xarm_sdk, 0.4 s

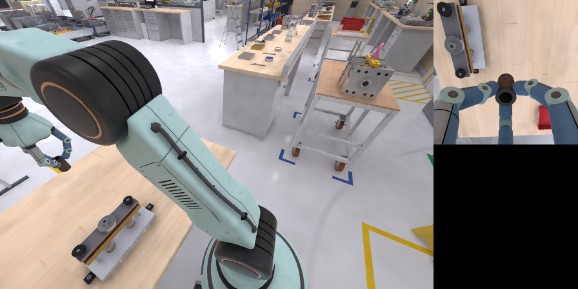R 552 38 1199, 0 0 -100, 80 -60 0, 21, tips 0 -18 146, 16 10 146, -16 9 146. Base. Head -66 44. Camera 0 139 1567, 29 -65 -70, -92 -40 0
arm.set_servo_cartesian([552.2, 38.1, 1198.6, 179.9, -0.2, 53.0])
arm.set_gripper_position(127)
arm.move_thumb(0.0, -18.4, 145.6)
arm.move_index(16.1, 9.5, 145.7)
arm.move_middle(-16.3, 9.3, 145.8)
base.move(0.0, 0.0, 0.0)
head.move(-66.2, 44.5)

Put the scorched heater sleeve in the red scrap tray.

arm.set_servo_cartesian([553.9, 34.3, 1198.5, 180.0, -0.3, 52.9])
arm.set_gripper_position(40)
arm.move_thumb(0.0, -7.8, 140.4)
arm.move_index(1.4, 1.0, 137.7)
arm.move_middle(-0.2, 1.5, 137.7)
base.move(18.8, -48.5, -10.5)
